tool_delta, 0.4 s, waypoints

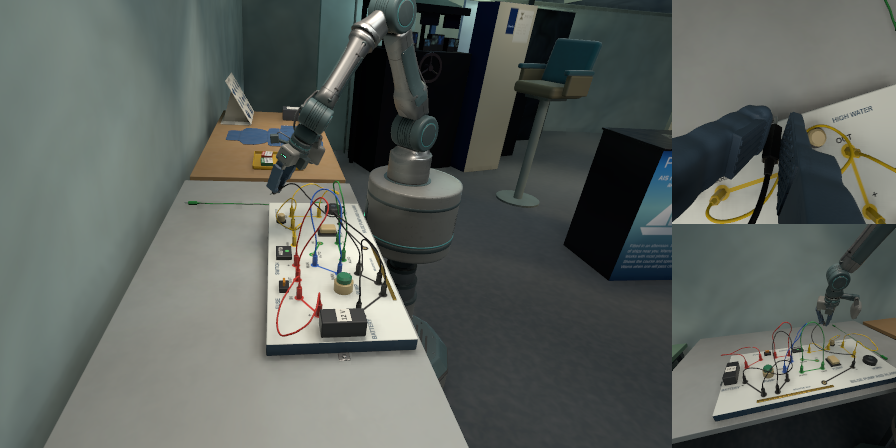R -147 461 1169, -44 89 9, 42 12 90, 12. Base. Camera 629, 3 44 90, 100 -7 0

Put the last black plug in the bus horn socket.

R421512392491458533497 B500500500
